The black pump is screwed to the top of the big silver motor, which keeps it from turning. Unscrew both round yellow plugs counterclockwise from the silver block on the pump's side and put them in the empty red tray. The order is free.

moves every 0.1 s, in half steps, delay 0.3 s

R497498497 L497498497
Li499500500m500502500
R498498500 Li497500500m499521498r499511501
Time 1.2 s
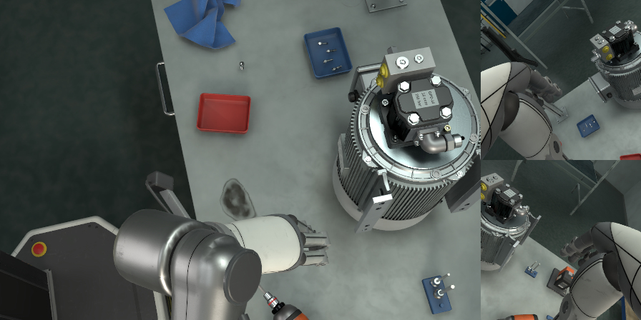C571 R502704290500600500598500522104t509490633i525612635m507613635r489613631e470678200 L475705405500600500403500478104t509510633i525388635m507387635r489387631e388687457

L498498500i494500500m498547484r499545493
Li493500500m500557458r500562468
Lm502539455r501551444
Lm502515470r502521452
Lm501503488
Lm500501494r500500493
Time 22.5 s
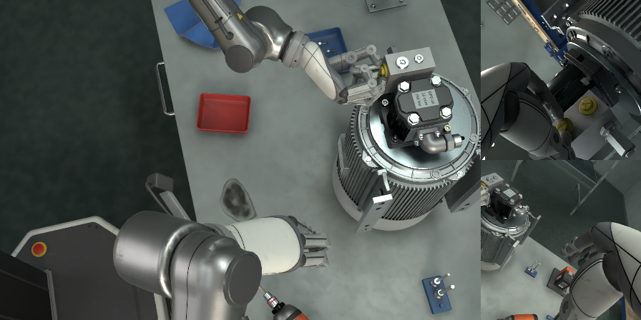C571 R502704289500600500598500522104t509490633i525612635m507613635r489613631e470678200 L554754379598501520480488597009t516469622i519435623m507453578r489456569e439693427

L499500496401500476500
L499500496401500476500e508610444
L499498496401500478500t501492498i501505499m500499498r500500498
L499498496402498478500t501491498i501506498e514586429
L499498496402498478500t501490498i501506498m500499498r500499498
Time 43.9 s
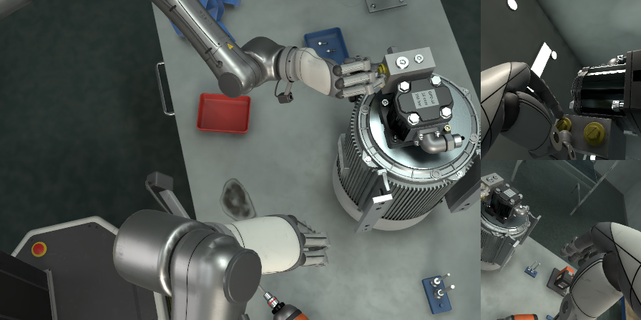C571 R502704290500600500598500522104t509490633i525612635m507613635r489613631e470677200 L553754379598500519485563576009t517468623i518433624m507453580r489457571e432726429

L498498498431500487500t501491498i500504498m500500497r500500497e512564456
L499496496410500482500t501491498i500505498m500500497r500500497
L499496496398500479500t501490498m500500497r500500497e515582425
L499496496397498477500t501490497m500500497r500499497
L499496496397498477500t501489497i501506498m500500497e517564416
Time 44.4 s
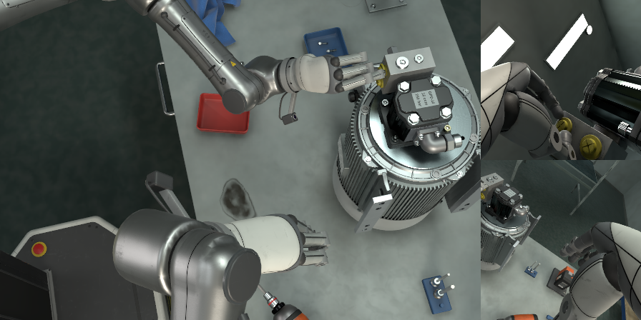C571 R502704290500600500598500522104t509490633i525612635m507613635r489613631e470677200 L553754379598501519491590542008t517468623i518433623m507453576r489457568e432736425

L499496496394498478500t501488496i501507497m500499498r500499498
L499494496394498478500e516540422
L498494498396498479500t501487496i501509496m500499498r500499498
L498494498396498479500t501487496i502510496m500499497r500499498e513526433
L498494498396500479500t501486495i502511495r500499498
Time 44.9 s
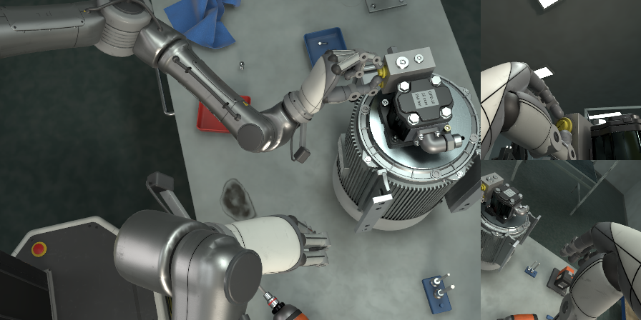C571 R502704290500600500598500522104t509490633i525612635m507613635r489613631e470677200 L553754379598501519509586450008t517467623i518433623m507453572r489455564e434754407

L498494498397500477500t501486495m500500498r500499498e510516447
L498494498396498479500t501486495
L500494498396498479500t501487495e505512458
L500494500398500479500t501487495
L498496500418500481500t501487495
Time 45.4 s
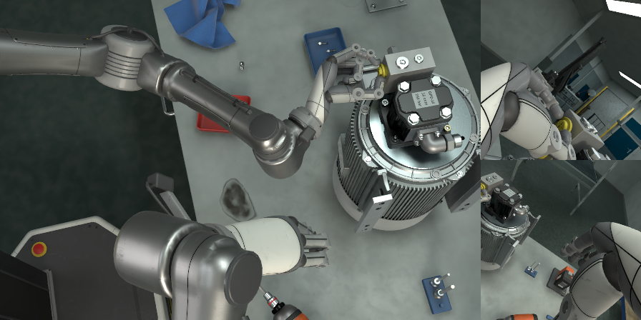C571 R502704289500600500598500522104t509490633i525612635m507613635r489613631e470677200 L553754379598500519519507402008t517466623i518432623m507452569r489454561e435762392

L498496500443500487500t501487495e500504484
L500496500471502493500t501487495
Lt501487495
Lt501487495
Lt501487495
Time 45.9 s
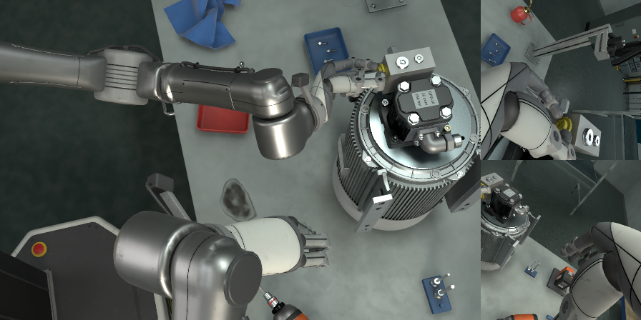C571 R502704289500600500598500522104t509490633i525612635m507613635r489613631e470677200 L553754379598500519515438423008t517466623i518432623m507452568r489453560e435766384

L498498502500500500500t501487495
Lt501487496
Lt501487495
Lt501487495
L498498500t501489496i502510496
L498498500502500500500t500495499i501504499
L498496500504500501500t500501500i499500500
L498496500506500499500i500499500
L500496500508500500500t500502500i500499500
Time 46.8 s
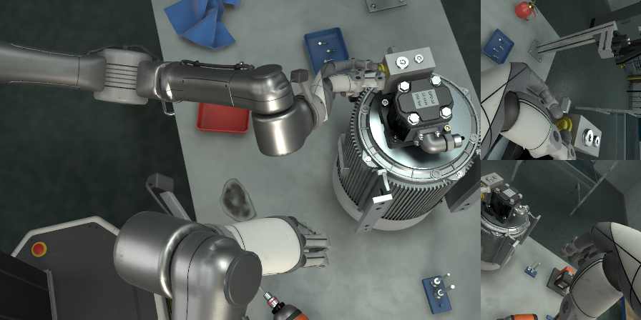C571 R502704289500600500598500522104t509490633i525612635m507613635r489613631e470677200 L553754379598500519515437424008t517466623i518432623m507452568r489453560e434766384

L500496502514500503500i500499500
L498496502521500505500t500503500i500497500
L498496502534500506500t499507500i499494500m500501502r500501502
L498498502547500509500i499493500m500501506r500501505
L498498502565500513500i499497500m500500506r500501506e507482522
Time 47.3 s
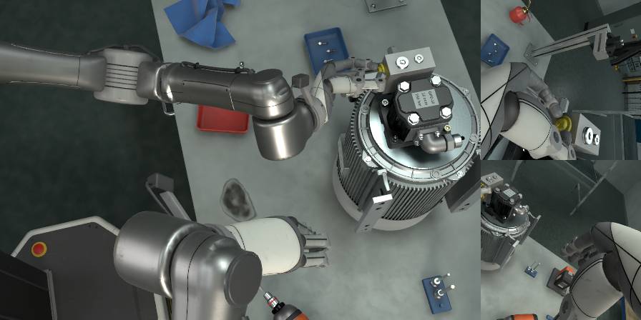C571 R502704289500600500598500522104t509490633i525612635m507613635r489613631e470677200 L553754379598500519516443420010t517467623i518430623m507452568r489453560e435766384

L498498502580500516500m500500507r500501506
L497498503588500518500i500501500m500500506r500501505
L496498501590500518500r500502504e505480532
L496498501593500517500m500500502
L497500503593500517500
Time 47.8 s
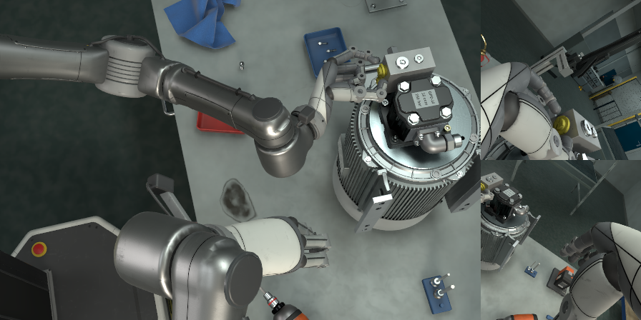C571 R502704289500600500598500522104t509490633i525612635m507613635r489613631e470677200 L553754379598500519519491402020t516474623i517424623m507453575r489455567e436763389

L498500502590502518500m500500501e500474543
L498498502590502518500
L497498503590500518500
L496498501591502516500e495460556
L496498501590502518500
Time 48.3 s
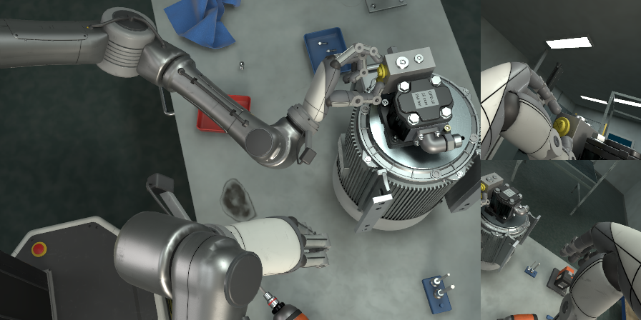C571 R502704289500600500598500522104t509490633i525612635m507613635r489613631e470677200 L554754379598501519513570430020t516474623i517424623m507453580r489457571e436758400

L498498502590502518500e497442561
L498498502590502518500
L498498502590502518500
L498498502576502517500e498432545
L498496502557502513500
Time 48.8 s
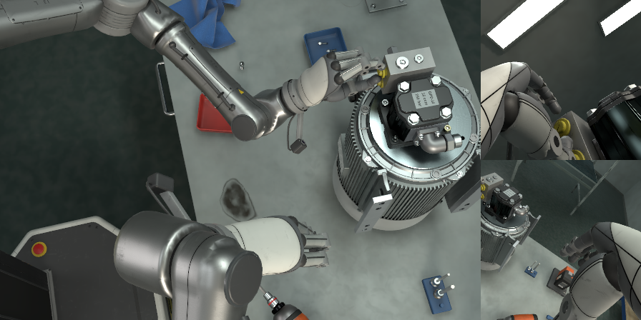C571 R502704289500600500598500522104t509490633i525612635m507613635r489613631e470677200 L553754379598500520498600507020t516474623i517424623m507453580r489457571e434746416

L500496500533502509500
L504496499511502505500
L504496499
L502496500
hold
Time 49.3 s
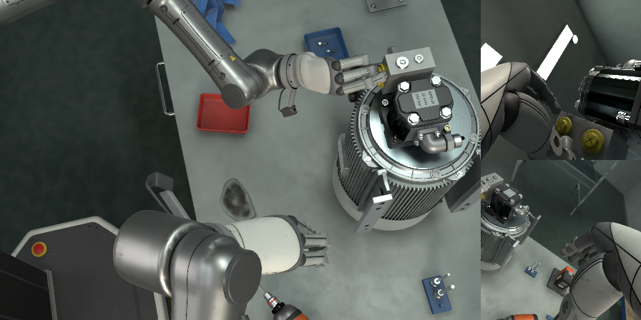C571 R502704289500600500598500522104t509490633i525612635m507613635r489613631e470678200 L554754379598500520487577563020t516474623i517424623m507453580r489457571e433732427

Lt500500499
hold
L500498500
Lt500499500i500500501
Lt500496501i500504501
hold
Lt501495500i501505500
Lt500500499i501505500
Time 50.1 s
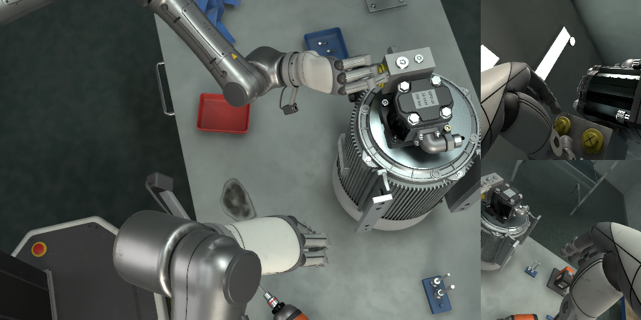C571 R502704289500600500598500522104t509490633i525612635m507613635r489613631e470678200 L554754379598500519488577563019t516474622i517425623m507453580r489457571e433731426

Li501505500
Lt500499500i500499500
Lt501495499i500502499m500500499r500499499
Lt501494499m500500496r500500497
Li500503499r500500497
Lt500496499m500500497r500500497
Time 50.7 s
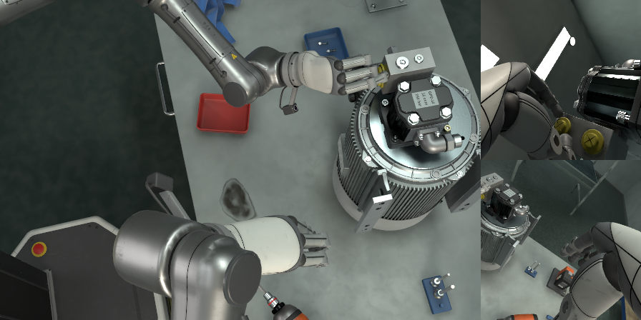C571 R502704289500600500598500522104t509490633i525612635m507613635r489613631e470678200 L554754379598500519488577563014t516471622i518430623m507453580r489457571e433731426

Lm500500497r500500497
Lm500500497r500499497
Lm500500497
Lm500500498r500499498
hold
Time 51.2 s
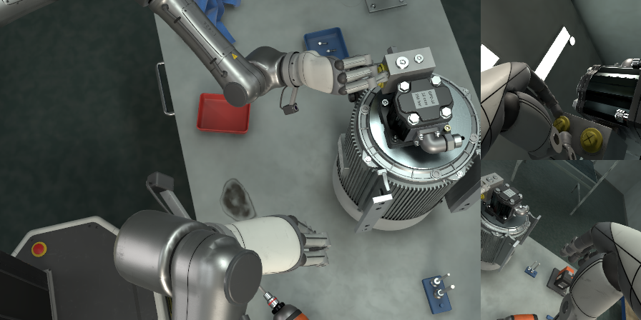C571 R502704290500600500598500522104t509490633i525612635m507613635r489613631e470678200 L555754379598500519487577563011t516470622i518431622m507453575r489457566e433731426

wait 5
L496496499
L494496499
L494498499i500502500
L492498498
hold
L490496498t500496499
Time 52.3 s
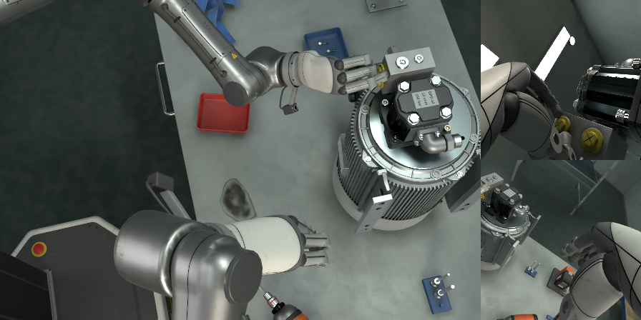C571 R502704290500600500598500522104t509490633i525612635m507613635r489613631e470678200 L554754379598500519487577563011t516470622i518431623m507453572r489455564e433731427

L490496498i500502499
L490498498
L488498497t500496500i500501500m500500499
L484498496t500497500i500501500
Lt500498500i500502500
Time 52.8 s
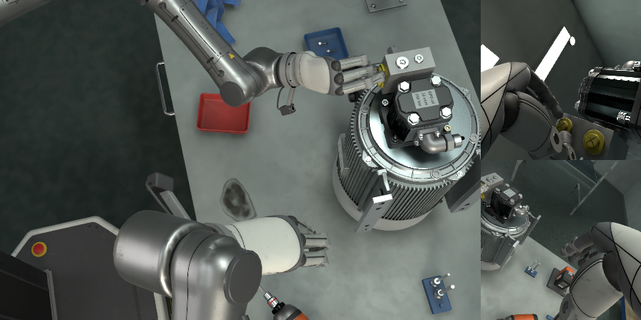C571 R502704289500600500598500522104t509490633i525612635m507613635r489613631e470677200 L553754379598500519487577563009t517469622i518433622m507453572r489455564e432731427

L494498501t500500501i500500502m500500509r500501508
Lt500497501i500503502
Lt500497501i500504501
Lt499505500i499495499
Lt499510500i499489499
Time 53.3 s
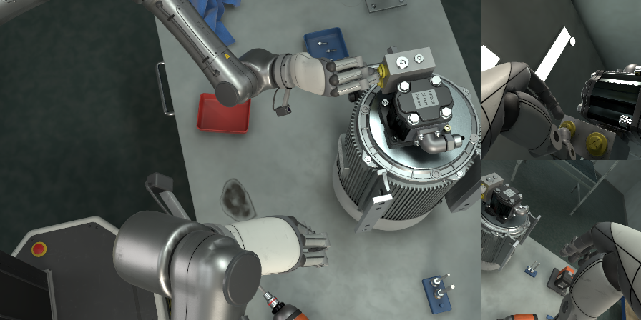C571 R502704289500600500598500522104t509490633i525612635m507613635r489613631e470678200 L551754378598500519487577563005t517465622i519435623m507453574r489456566e431731428

hold
hold
L498498500
L502500500
L504500501
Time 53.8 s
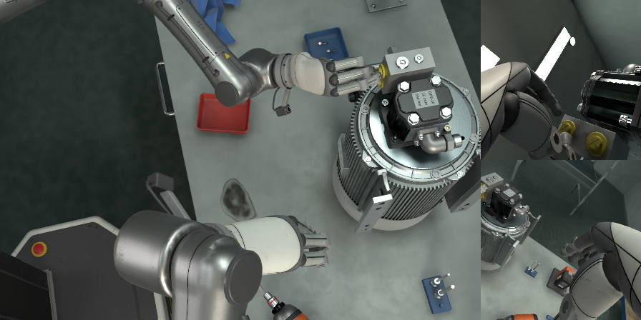C571 R502704289500600500598500522104t509490633i525612635m507613635r489613631e470678200 L551754379598500519487577563015t516471622i518427623m507453580r489456571e431731429

L508498502
L506496501
hold
hold
hold
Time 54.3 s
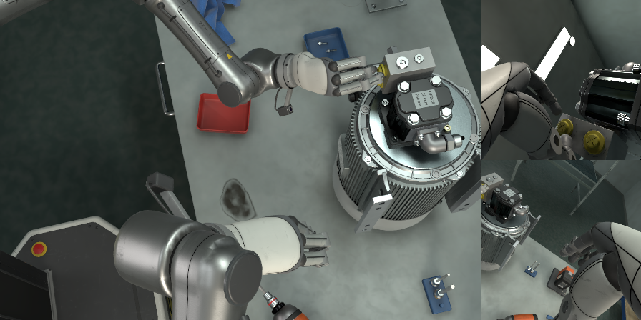C571 R502704289500600500598500522104t509490633i525612635m507613635r489613631e470678200 L552754379598500519487577563017t516473622i518426623m507453580r489456572e432732428

hold
hold
L498498502
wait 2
L496498501
hold
Lt500498500i500501500
L498498500498502500500t501494500i500505500
L498498500496502499500
L498498500494500499500t501495500i501505500
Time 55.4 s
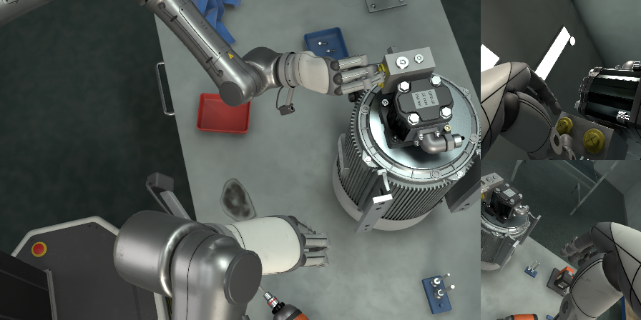C571 R502704289500600500598500522104t509490633i525612635m507613635r489613631e470678200 L553754379598500519487577563017t516473622i518426623m507453580r489456572e432732428

L496498499490500498500t501495500i501505500
L496498499486500497500t500499500i500505500
L498498500482500496500t501498499i499500500
L498498500471498493500t501494498i501504498m500500499r500500499
L498498500457498490500t501489496i501508496m500500496r500500497
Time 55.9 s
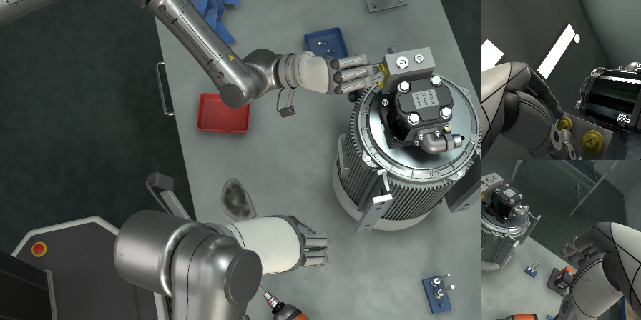C571 R502704290500600500598500522104t509490633i525612635m507613635r489613631e470678200 L553754379598500519489580558008t517467623i518433624m507453580r489456572e432733427

L498496500440500486500t501486495i502511495e510550455
L498496500423500485500t501486495m500500497r500500497
L498496498416500483500t501486495m500500497r500500497e515558436
L498496498416498481500t502486495m500500497r500500497
L498496500416498481500t502486495m500500497r500500497e515546432
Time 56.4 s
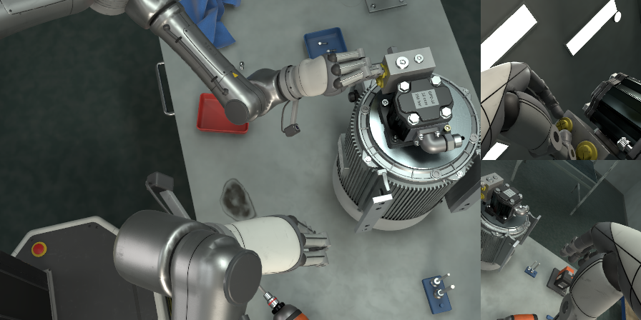C571 R502704290500600500598500522104t509490633i525612635m507613635r489613631e470678200 L553754379598500519495597523008t517467623i518433623m507453577r489456569e432742421

L498494500414498483500t502486495m500500497r500499497
L498494500414500483500t502486495m500500497r500499497
L498494500418500481500t502486495m500500497r500499497e513524441
L498496500432498485500t502486495m500500497
L498494500447498490500t501486495m500499498r500499498
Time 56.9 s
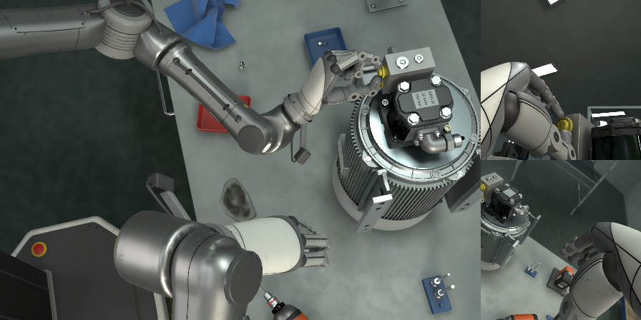C571 R502704289500600500598500522104t509490633i525612635m507613635r489613631e470678200 L553754379598500519510584447008t517467623i518433623m507453572r489456564e434755406

L498494502470500495500t501486495m500499498
L498496502490500498500t501486495r500499499
hold
hold
L498496502502500500500t501489497i501508497
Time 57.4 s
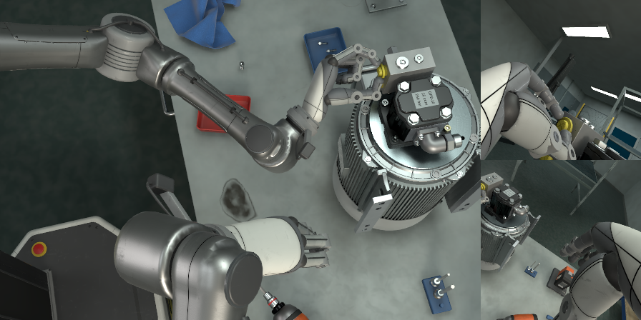C571 R502704289500600500598500522104t509490633i525612635m507613635r489613631e470678200 L553754379598500519516550415008t517467623i518433623m507452568r489454560e435760397

L498494502504500501500t500496499i500503499
L498496502506500499500t500501500i500499500
L498496500510500500500
L498496502516500504500t500501500i500498500
L496498501521500505500t500502500i500498500m500501502r500501502e504488511
L496500501535500508500t499505500i499494500m500501506r500501505
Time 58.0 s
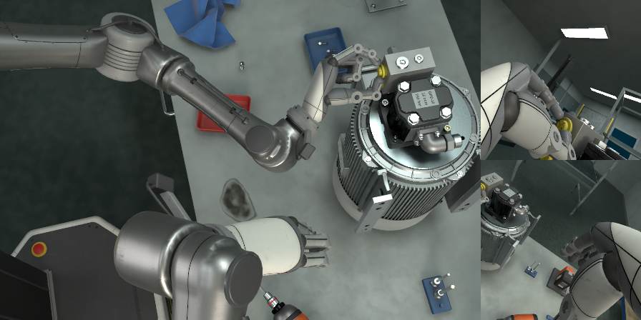C571 R502704289500600500598500522104t509490633i525612635m507613635r489613631e470678200 L553754379598500519516552416009t517467623i518433623m507452567r489454560e435760397

L498498502549500509500t499506499i499494500m500501509r500503507
L497498503565500513500m500501508r500502507
L497500503575500515500i500498500m499500506r500501505e498468545
L497500503580502516500r500500503
L498498502580502516500r500500502
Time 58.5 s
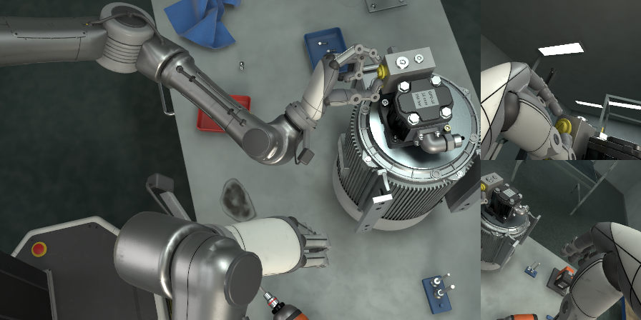C571 R502704289500600500598500522104t509490633i525612635m507613635r489613631e470678200 L553754379598500519513574434016t516472622i517427623m507453573r489456565e435758401

L496498501580502516500m500500501e494452552
L496498501580502516500
L498498502580502516500
L498498502578502516500e500434547
L498498502566502515500
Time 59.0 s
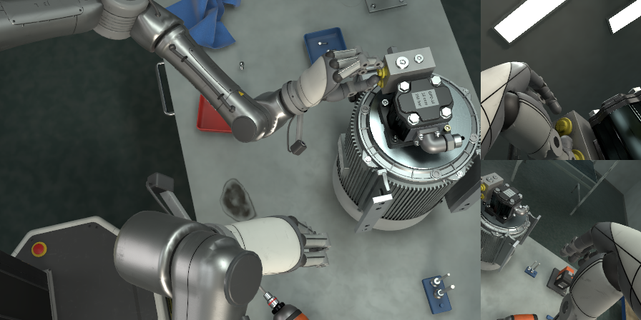C571 R502704289500600500598500522104t509490633i525612635m507613635r489613631e470677200 L553754379598500520500600500019t516474622i517425624m506453579r489457571e433748415

L498496502551502511500
L500496502529502507500
L504496501
L504498501500500502500
L502498500
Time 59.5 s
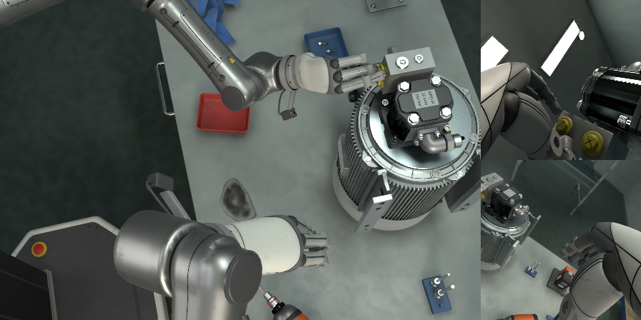C571 R502704289500600500598500522104t509490633i525612635m507613635r489613631e470678200 L553754379598499519489579560019t516474622i517425624m506453580r489457571e432733427

hold
hold
Lt500499500i500501500
Lt500496500i500505500
hold
Lt501496500i501505500
